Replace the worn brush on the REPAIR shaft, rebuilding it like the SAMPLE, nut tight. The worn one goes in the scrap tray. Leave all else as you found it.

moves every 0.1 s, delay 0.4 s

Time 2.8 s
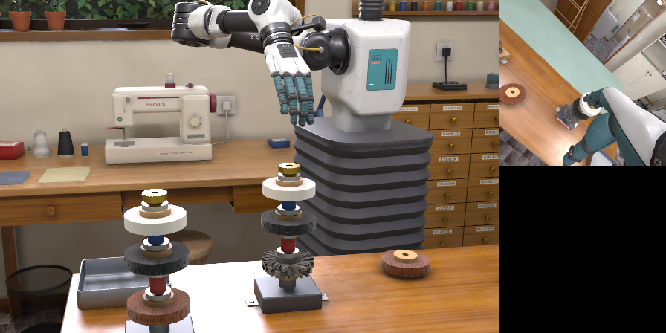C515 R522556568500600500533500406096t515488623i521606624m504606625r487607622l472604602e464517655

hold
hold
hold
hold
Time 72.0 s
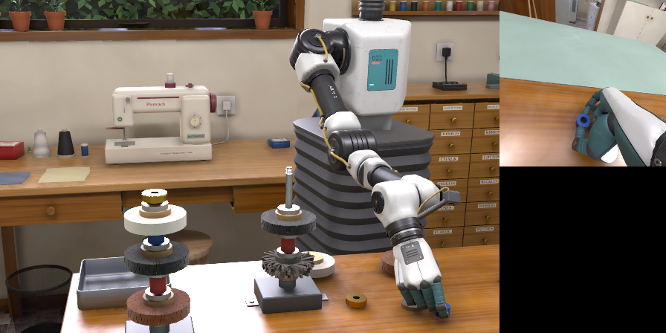C515 R585637516540591493483500401013t517526607i518565609m507545563r490543556l478542551e559587624

R500492502m500500506l501498503
R500480502r500499505
R499468501t499494501i499506500r500500502
R498458501r500500502l500500502
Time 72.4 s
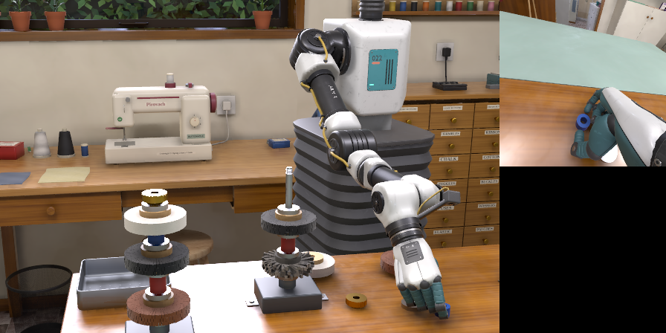C515 R585637516540591493483500401021t517521607i517572608m507544568r490541560l478540555e559587624

R492453503
R485450504t500499500
R480449505l500501501
R478449505
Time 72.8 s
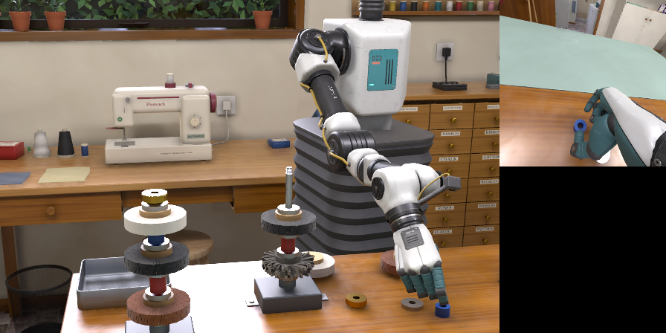C515 R585628516540591493483500401025t516519607i516575608m507544574r490540565l479538558e558588624

R478449506
R478449506
R478450506
R478449506
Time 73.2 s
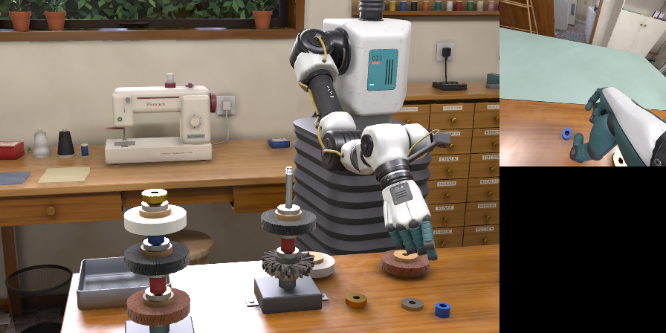C515 R578607518540591493483500401029t516516607i516578608m507544574r490540566l478539559e555587623

R475452506
R470455507
R463463509
R456471510
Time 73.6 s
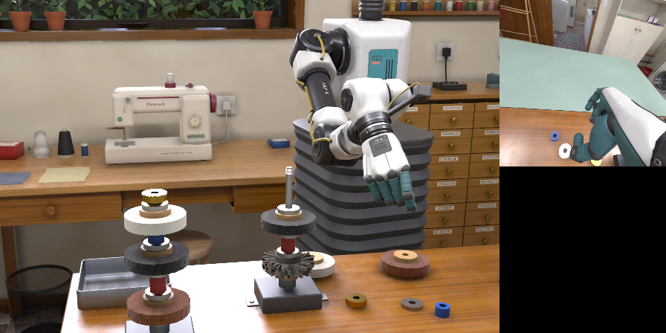C515 R568586520540591493483500401029t516516607i516578608m507544574r490540566l478539560e549583618

R452482511
R449491511
R449497512
R449498512
